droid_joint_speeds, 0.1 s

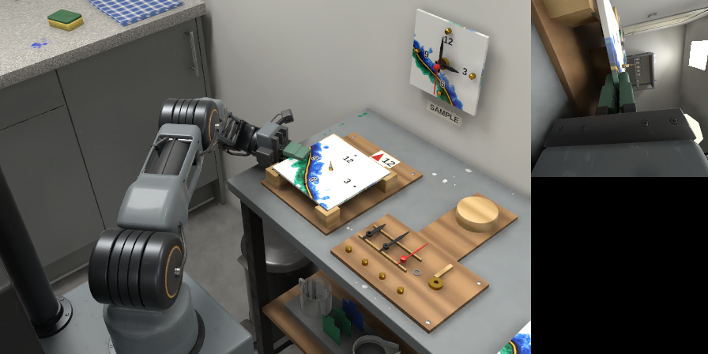R joints -40 76 58 106 -104 -133, 565 194 899, 32 -95 -3, -1 -3 100, 6. Torso joints 503. Camera -171 -634 1747, 47 62 -63, 76 -64 -6

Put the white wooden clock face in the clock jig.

[0.00, 0.00, 0.00, 0.00, 0.00, 0.00, 0.68, 0.000]
